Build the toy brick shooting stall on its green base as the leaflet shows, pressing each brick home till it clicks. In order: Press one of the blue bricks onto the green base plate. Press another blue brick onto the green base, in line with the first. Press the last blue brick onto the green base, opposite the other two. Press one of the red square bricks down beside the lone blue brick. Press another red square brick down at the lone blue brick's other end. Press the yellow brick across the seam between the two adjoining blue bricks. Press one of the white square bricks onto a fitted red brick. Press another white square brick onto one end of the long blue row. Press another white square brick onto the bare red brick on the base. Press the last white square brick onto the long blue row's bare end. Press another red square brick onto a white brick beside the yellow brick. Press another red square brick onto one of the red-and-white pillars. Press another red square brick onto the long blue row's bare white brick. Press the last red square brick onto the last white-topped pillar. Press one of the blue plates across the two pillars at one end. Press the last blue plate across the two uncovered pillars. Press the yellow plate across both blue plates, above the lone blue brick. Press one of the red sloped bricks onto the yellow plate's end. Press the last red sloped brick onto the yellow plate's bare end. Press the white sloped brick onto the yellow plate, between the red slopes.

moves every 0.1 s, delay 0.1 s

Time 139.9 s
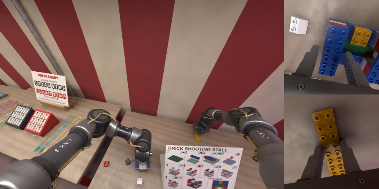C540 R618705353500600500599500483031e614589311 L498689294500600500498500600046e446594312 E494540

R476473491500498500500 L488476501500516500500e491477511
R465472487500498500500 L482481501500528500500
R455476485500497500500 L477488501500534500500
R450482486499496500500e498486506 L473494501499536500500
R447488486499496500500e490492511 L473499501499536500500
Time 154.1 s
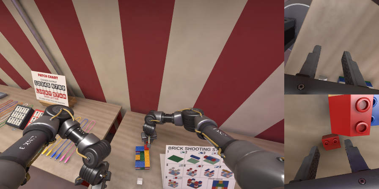C540 R510702334501600500401500484046e562604321 L448676273500600500498500600038e404587311 E494540

R500509500
hold
hold
hold
R501500500500499501460
R500500500500499501460
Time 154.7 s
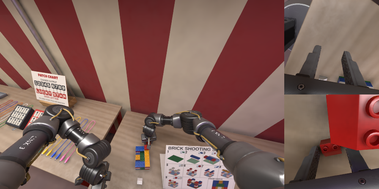C540 R510704334500600500401500484046e562606320 L448676273500600500498500600038e404587311 E494540

R500500500500500500460
R500499500500500500464
hold
hold
R501493500500497500500
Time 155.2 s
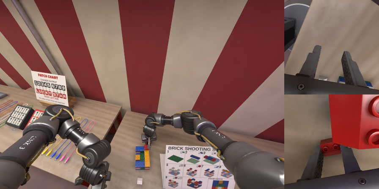C540 R510704334500600500401500483030e562605320 L448676273500600500498500600038e404587311 E494540

R501479501500492500500
R502467503500483500500e506476513
R502462503500473499500e505469516
R502460503500467499500
R502459503500465499500
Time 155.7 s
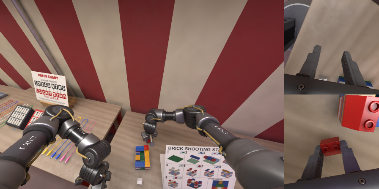C540 R511691335500600501411500455030e565594326 L448676273500600500498500600038e404587311 E494540

R503459504500464500500e504461515
R503460504499464500500e501455515
R503459503499464499500
R502459503500465499500
R503460503500465500500e501454508
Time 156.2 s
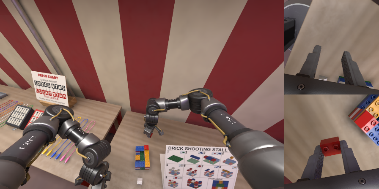C540 R512667337500600501462501408030e567574332 L448676273500600500498500600038e404587311 E494540

R506460504500465500500e504452506
R513465502499465500500e511462503
R523476498499465499500e521476499
R531490496500464500500e528485498
R533506494500465500500
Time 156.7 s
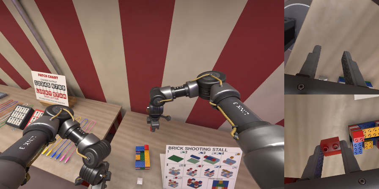C540 R519653337500600500519500402030e576556333 L448677273500600500498500600038e404587311 E494540

R526512488500465500500
R513502483500464500500
R497489481500464500500
R483479483500465499500
R475474485500465499500e475474504
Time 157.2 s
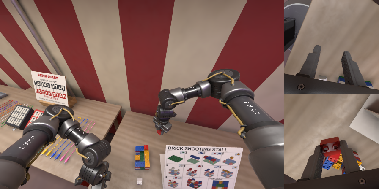C540 R525651329500600500578500438030e578553333 L448676273500600500498500600038e404587311 E494540

R472472488500465499500
R472473487500465500500
R472474485500465500500
R474481481500465500500
R476492474499465500500
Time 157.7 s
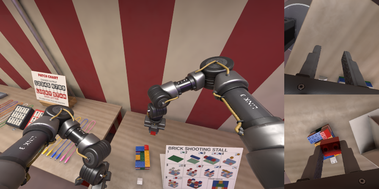C540 R511638322500600501600500497030e563541333 L448676273500600500498500600038e404587311 E494540

R482505469499465500500
R489517469500465500500e474510500
R496525471500465500500
R500529472500465500500
R502532474500465500500
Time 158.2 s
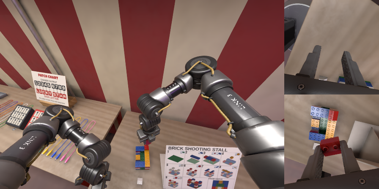C540 R505647306500600500582500558030e551548334 L448676273500600500498500600038e404587311 E494540

R501533476500465500500e488537500
R501535479500465500500e489538498
R501536483500465500500
R501538487500464500500
R500539490500465500500
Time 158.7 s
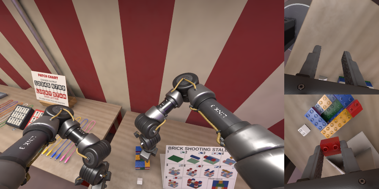C540 R506665296500600500530500595030e545566332 L448676273500600500498500600038e404587311 E494540

R500536494500470500500
R500531497500480501500
R501522499500489501500
R501510500
R500502500500499500500
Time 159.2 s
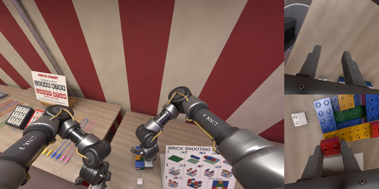C540 R506679294500600500498500600030e545578330 L448676273500600500498500600038e404587311 E494540

hold
hold
hold
R500508500
R500516500
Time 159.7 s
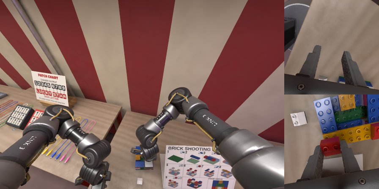C540 R506679294500600500498500600030e544579330 L448676273500600500498500600038e404587311 E494540

R500515500
R500509500
R500505500
R500504499
R500508499
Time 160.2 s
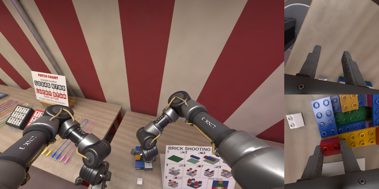C540 R506685294500600500498500600030e545582329 L448676273500600500498500600038e404587311 E494540

R500511500500500501500
R500506500
R500502500
R500501500
hold
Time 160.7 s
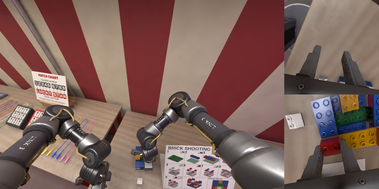C540 R506685294500600500498500600030e545583329 L448677273500600500497500600038e404588311 E494540

hold
hold
R500501500500500500510 L500500500500500500508
R500501500500500500508 L500500500
hold
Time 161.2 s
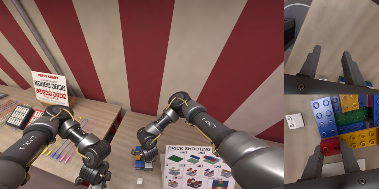C540 R506686294500600500498500600037e545583329 L448676273500600500498500600042e404587311 E494540

hold
R500492500e498492502 L507502500500507500500
R501478502e499479506 L519505501500519500500
R503471513500502500500 L529507501500529500500
R507473529500506500500 L534508501500534500500
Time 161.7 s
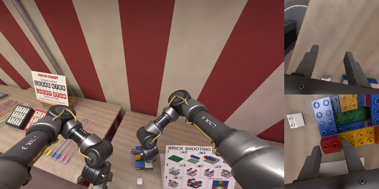C540 R506680295499600500498500600038e546576331 L453678273500600500515500599046e412590312 E494540

R512483542500513500500 L535508501500534500500
R515495550500521500500 L535508502500534500500
R520505549499526500500 L534508502500534500500
R527507546500528500500 L533508501500535500500
R536506539500528500500 L534508500500535499500e535501500
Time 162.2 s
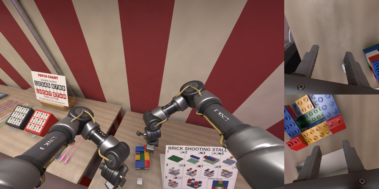C540 R514676318500600500531500595038e564571333 L470682274500600500570500571046e430594313 E494540

R544505530500527500500 L534508500500534499500e534500499
R549503524500527500500 L534509501500534500500e532502497
R551502522501527500500 L533510501500535500500e531503495
R549500521501526500500 L530512501501533500500
R545498520500523500500 L524514501501529499500
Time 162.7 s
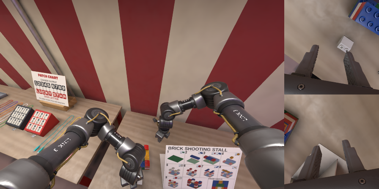C540 R540677334500600500575500566038e588570329 L489688274499600500599501511046e447594311 E494540

R538496519500517500500e530492491 L516511501500521499500e509510493
R529497515 L506505500
R518498510 L500501500
R508499504 L499500500500500500500
R502499501500500500500
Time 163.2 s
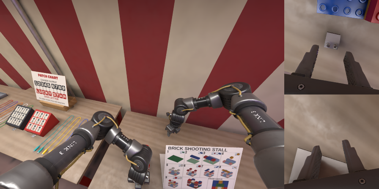C540 R554676340500600500584500554038e599567326 L493691274500600500600500492046e450597310 E494540

hold
hold
L500511501
L500521502e491520491
L500526502e488527487
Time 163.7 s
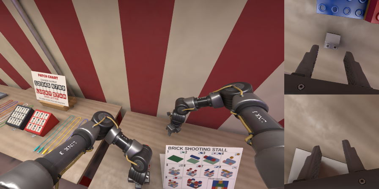C540 R554676340500600500585500553038e599567326 L493694275500600500600500492046e449601308 E494540

L500524501e490523488
L500521500e493518490
L500516500e494514492
L500508500e496508495
L500502500
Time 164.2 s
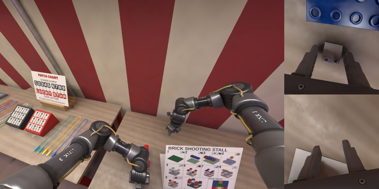C540 R554676340500600500584500554038e599567326 L494705275500600500600500492046e445609303 E494540

hold
hold
L500500500500500500460
L500500500500500500460
L500500500500500500460
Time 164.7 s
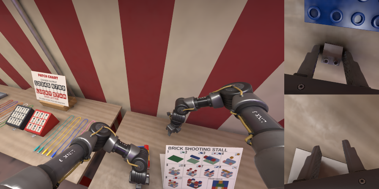C540 R554676340500600500584500554038e599567326 L494705275500600500600500492031e445609303 E494540

L500500500500500500469
hold
hold
L500492500500503500500
L500477500500508499500
L501462501500517499500
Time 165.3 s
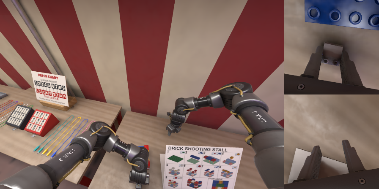C540 R554676340500600500584500554038e599567326 L494701275500600500599500487030e445607305 E494540

L502453504500527500500
L504451510500534501500
L507452519500536501500
L510457527500537501500
L513463534500537500500
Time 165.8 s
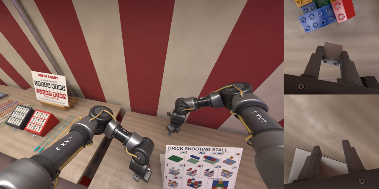C540 R554676340500600500584500554038e599567326 L496676283500600500576500435030e450586314 E494540

L515470540500537500500
L517476544500537500500
L516492541500536500500
L514514535500535500500e510494499
L509528524501528500500e511508496
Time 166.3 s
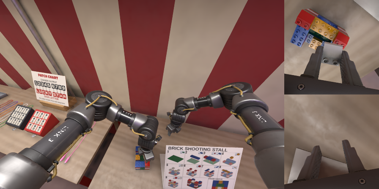C540 R554676340500600500584500554038e599567326 L505671305499600500515500401030e453573317 E494540

L504530512501519499500e506517495
L501523503501510499500e500518496
L499512500500504499500
hold
hold
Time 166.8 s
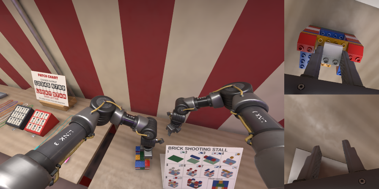C540 R554676340500600500584500554038e599567326 L506679307501600500502500400030e454578316 E494540

hold
L500509500
L500516500e500517495
L499515500e498518495
L499509500e497515496
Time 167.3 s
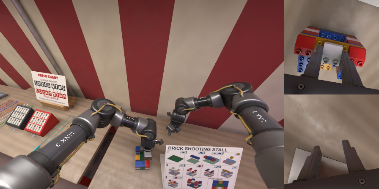C540 R554676340500600500584500554038e599567326 L505684307500600500502500400030e453583314 E494540

L500506500
L500505499
L500508499
L500511499
L500506499
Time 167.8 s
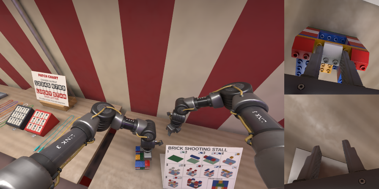C540 R554676341500600500584500554038e599567326 L505686307500600500502500400030e453586314 E494540

L500502499
L500501499500500500500
hold
hold
hold
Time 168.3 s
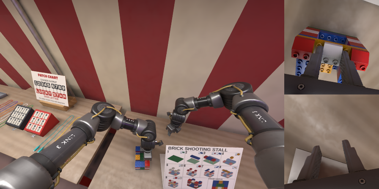C540 R554676340500600500584500554038e599567326 L505685307500600500502500400030e453586314 E494540

L500501499500500500510
L500501500500500500508
hold
hold
L500497499
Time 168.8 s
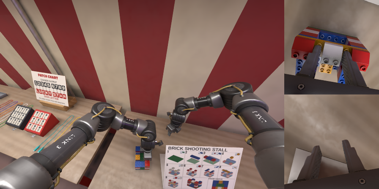C540 R554676340500600500584500554038e599567326 L505686307500600500502500400038e453586313 E494540

L500486499
L500474500
L500463500
L500459500
L500473500
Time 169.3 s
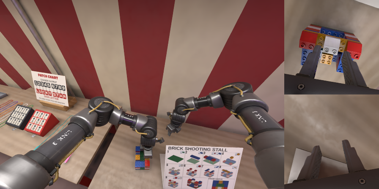C540 R554676340500600500584500554038e599567326 L505670307500600501502501400038e452577317 E494540

hold
hold
L499500500
hold
R500500500500500500540 L498499499500500500540
R500500500500500500540 L488498494500500500540
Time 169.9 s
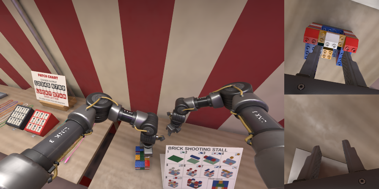C540 R554676340500600500584500554038e599567326 L505669306500600500502500400038e451575317 E494540

R500500500500500500540 L476495489500500500540
R499500500500500500540 L465493485500500500540e474490506
R499500500500500500540 L458491482500500500540e471482507
R499499499500500500535 L454490480499500500540e467485505
L454490479499500500527e464490503
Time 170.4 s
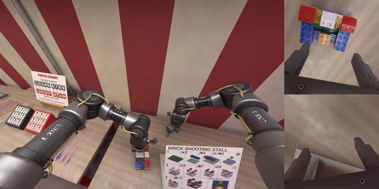C540 R554676340500600500584500554094e599567326 L487665298500600501502501400097e438570320 E494540

L453491478
L454491479
L456491481
R500500500 L460491482
L468493485
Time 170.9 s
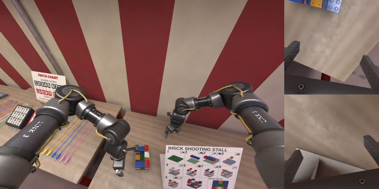C540 R554676340500600500584500554110e599567326 L464660288501600500502500400110e419567319 E494540

L476495489
L487498494
hold
hold
hold
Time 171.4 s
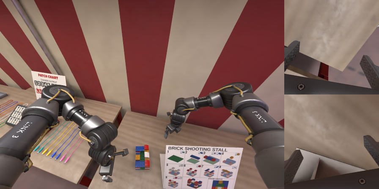C540 R554676340500600500584500554110e599567326 L458659285500600500502500400110e413566318 E494540

hold
hold
hold
hold
hold
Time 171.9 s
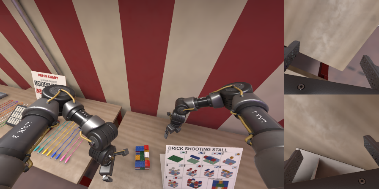C540 R554676340500600500584500554110e599567326 L458659285500600500502500400110e413566319 E494540

hold
hold
hold
hold
hold
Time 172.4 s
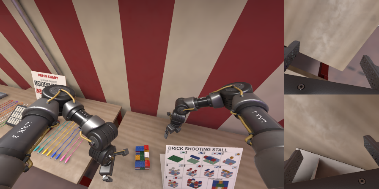C540 R554676340500600500584500554110e599567326 L458659285500600500502500400110e413566319 E494540

done
